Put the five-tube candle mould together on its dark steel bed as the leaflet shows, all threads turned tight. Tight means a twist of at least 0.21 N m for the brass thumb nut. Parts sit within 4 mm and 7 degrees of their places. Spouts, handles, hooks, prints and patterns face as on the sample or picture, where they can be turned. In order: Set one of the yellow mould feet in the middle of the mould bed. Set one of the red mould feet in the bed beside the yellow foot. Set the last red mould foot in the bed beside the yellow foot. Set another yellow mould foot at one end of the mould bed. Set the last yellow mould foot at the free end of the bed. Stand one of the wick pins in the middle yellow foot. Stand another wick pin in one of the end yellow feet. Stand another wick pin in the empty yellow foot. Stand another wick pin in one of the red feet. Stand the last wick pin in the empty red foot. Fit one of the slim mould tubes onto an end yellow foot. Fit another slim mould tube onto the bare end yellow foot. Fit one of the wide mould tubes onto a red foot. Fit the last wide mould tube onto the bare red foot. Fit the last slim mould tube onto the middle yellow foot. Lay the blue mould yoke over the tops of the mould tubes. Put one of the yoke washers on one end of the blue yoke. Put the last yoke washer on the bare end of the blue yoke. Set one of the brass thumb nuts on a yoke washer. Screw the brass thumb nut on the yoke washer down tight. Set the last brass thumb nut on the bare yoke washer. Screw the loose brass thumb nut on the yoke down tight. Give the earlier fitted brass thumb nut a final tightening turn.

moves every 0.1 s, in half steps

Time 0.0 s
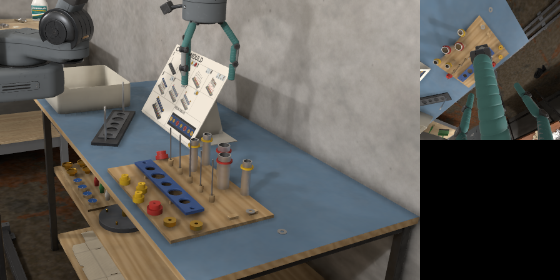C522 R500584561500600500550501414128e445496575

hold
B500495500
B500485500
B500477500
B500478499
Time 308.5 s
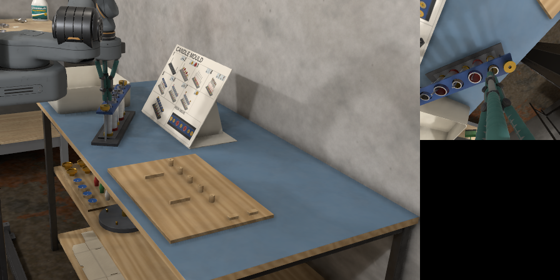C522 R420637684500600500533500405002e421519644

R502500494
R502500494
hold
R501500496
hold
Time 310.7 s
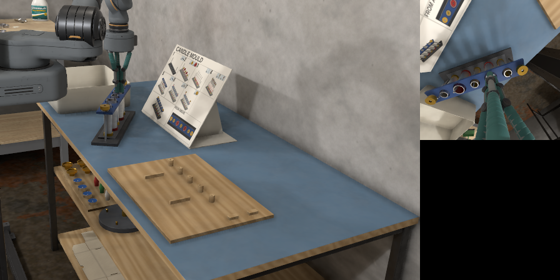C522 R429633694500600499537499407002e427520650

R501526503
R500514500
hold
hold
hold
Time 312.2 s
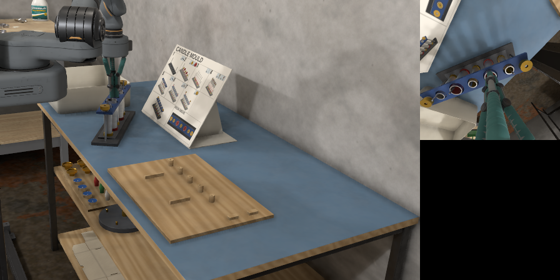C522 R424637694500600500532500405002e424523650

hold
R498500499
hold
hold
hold
R503500499
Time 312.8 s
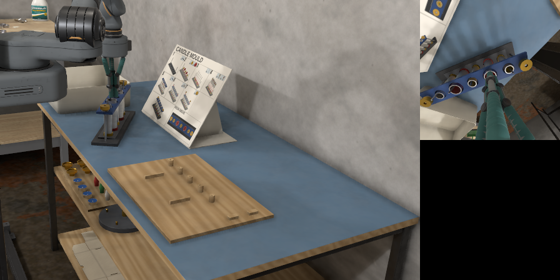C522 R423637694500600500532500405002e423522650

R504500499
R508500501
R513500506
R518500517
R518500540
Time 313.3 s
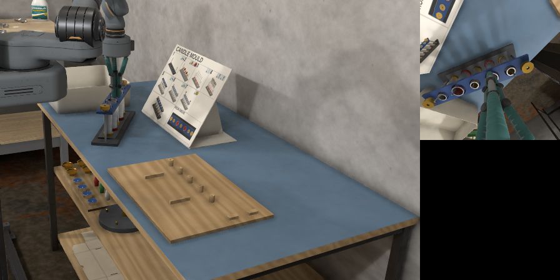C522 R426637695500600500532500405002e425523651

R515500562
R512500559
R506502540
R498500518
R489498507
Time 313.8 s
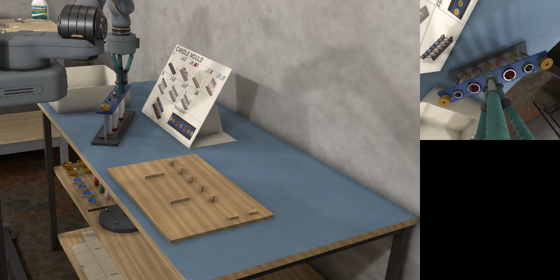C522 R428637707499600500532500405002e426528660

R486500504
R487500502
R489500501
R491500501
R493500502
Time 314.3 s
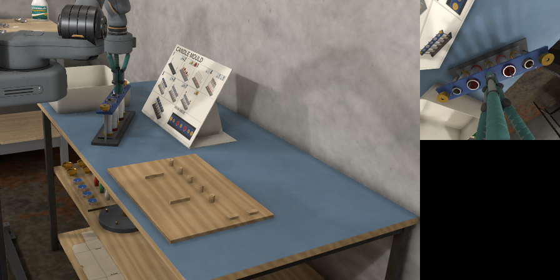C522 R425637708500600500533500405002e425527660

R493500502
hold
R496500501
hold
hold
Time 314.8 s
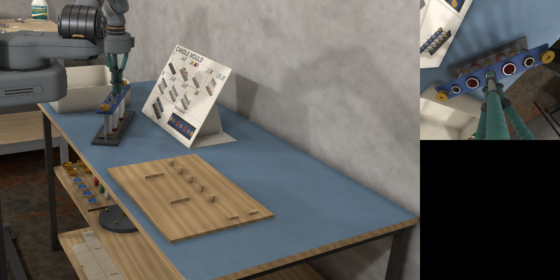C522 R424637708500600500532500405002e424527661

R500500500
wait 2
R503500499
R504500499
R507498498
R507490498
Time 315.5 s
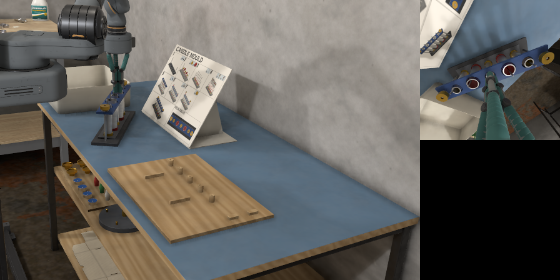C522 R425637708500600500533500405002e424527660

R507480498
R505470504
R505464510500496500500
R509474530500486500500
R515490549500476500500
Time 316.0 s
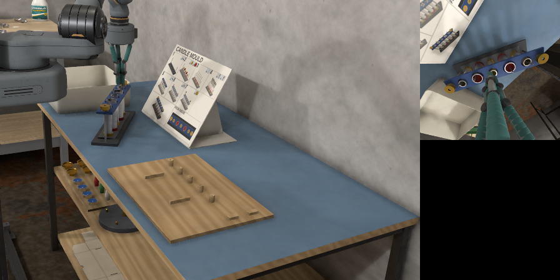C522 R427629712499600500539501408002e425524660

R517500561498472499500
R516504560500472500500
R511518544503480499500
R507530523503488499500
R503534509
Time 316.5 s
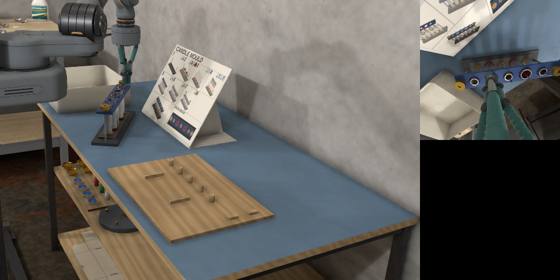C522 R430634724499600500556500417002e426531671

R501530503
R500518500
hold
hold
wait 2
R492500499
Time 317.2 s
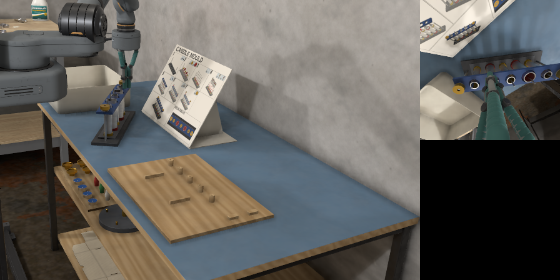C522 R430637724499600500556501417002e427534672

R485498499498500499500
R484498499
R485500499
R488502498
R490500499
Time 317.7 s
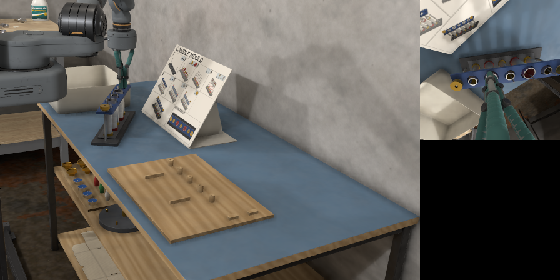C522 R426637723500600499556500417002e424533672

R492500499
R492500497
R494500498
hold
R498500499
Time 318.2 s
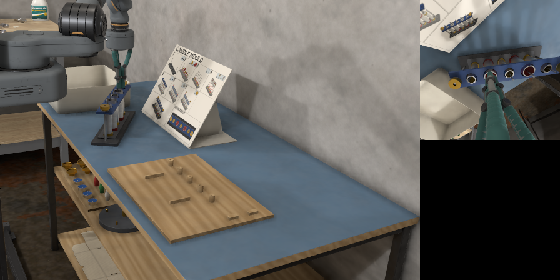C522 R425637723500600499556500417002e423533672

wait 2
R500500500
hold
R502500501
R504500501
R506498500
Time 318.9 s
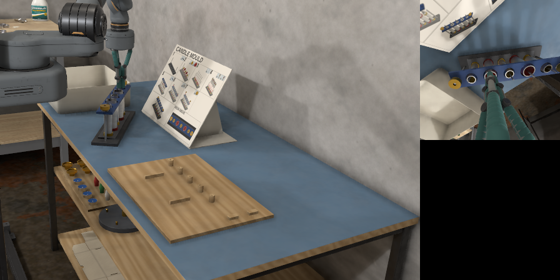C522 R425637723500600499556500417002e423533672

R508492501
R508482501
R505470504
R505462510
R507472528
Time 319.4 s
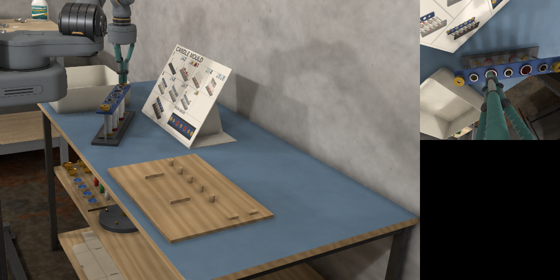C522 R427631724500600500556500417002e424530671

R512490544
R513502555
R514506553
R511518537
R506530521
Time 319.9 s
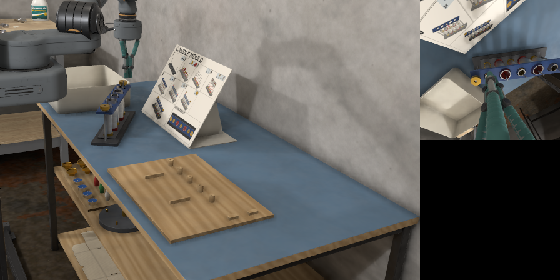C522 R430631736499600499556499417002e424537682

R503534509
R501528503
R494516500
R486504497e496506494
R486500497
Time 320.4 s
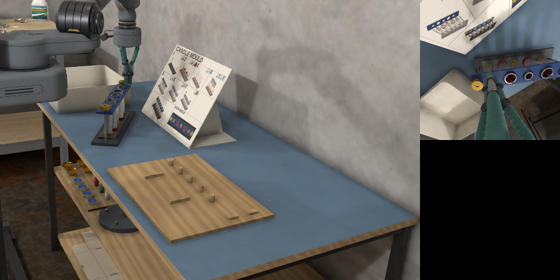C522 R429637737500600499556500417002e424541683

R488500498
R489500501
R489500501
R492500499
R494500498
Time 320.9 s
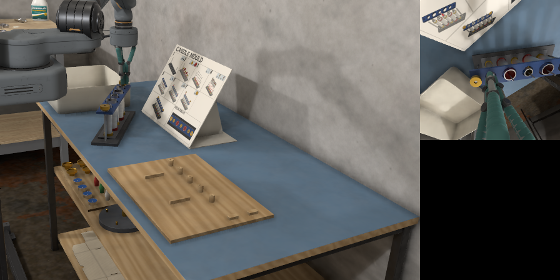C522 R426637737500600499556500417002e423541682

R496500499
R496500499
hold
hold
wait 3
R502500501
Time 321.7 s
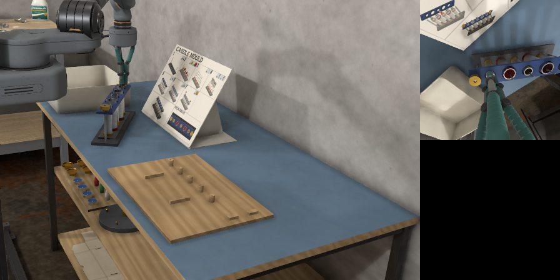C522 R425637737500600499556500417002e422540682

R504500501
R506498500
R508492501
R511482499
R508462501
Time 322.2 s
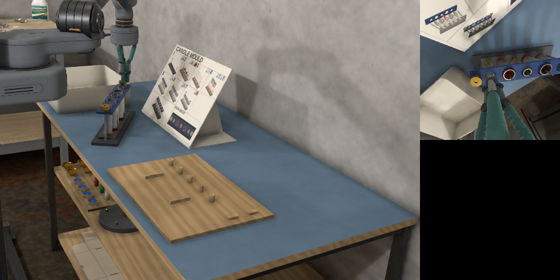C522 R427635737500600500556500417002e423539682

R506444500
R504448499
R503466499
R502484501
hold
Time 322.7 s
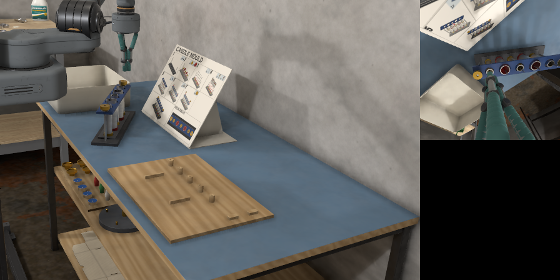C522 R428625737500600500556500417002e423533681

hold
hold
R494490494500500500540
R486478487500500500540
R476458477500500500540
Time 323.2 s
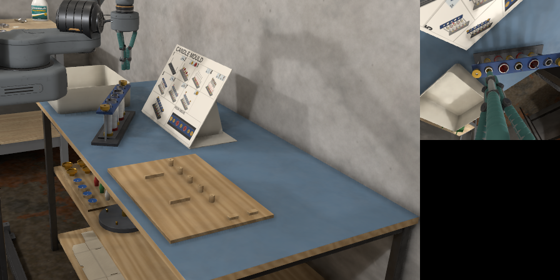C522 R427622736500600500556500417006e423531679

R469444466500500500540
R466438463500500500540
R468442464500500500540
R473454474498500499540
R482470483497500501540
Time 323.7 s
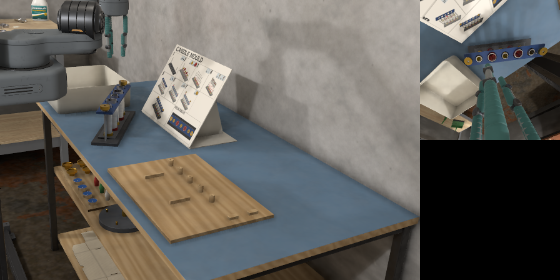C522 R419607727500600501556500417049e419519669

R490488492497500501540
R499498497500500500532
R500500500500500500500
hold
hold
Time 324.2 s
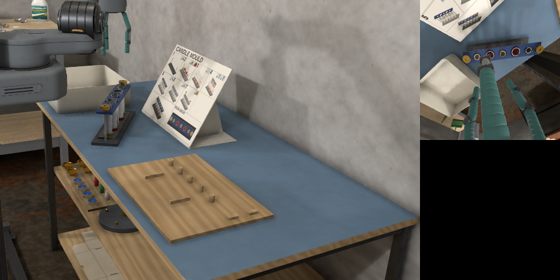C522 R417606726500600500556500417090e418518668

hold
hold
hold
hold
hold
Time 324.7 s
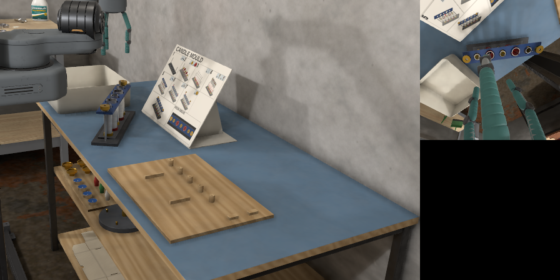C522 R417606726500600500556500417090e418518668

hold
hold
hold
hold
hold
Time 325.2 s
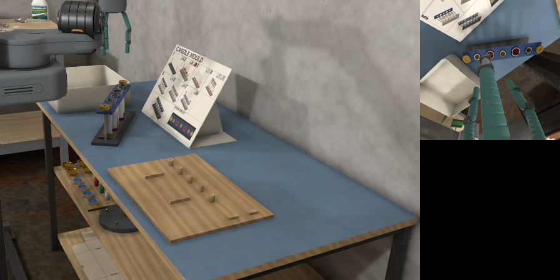C522 R417606726500600500556500417090e418518668

done
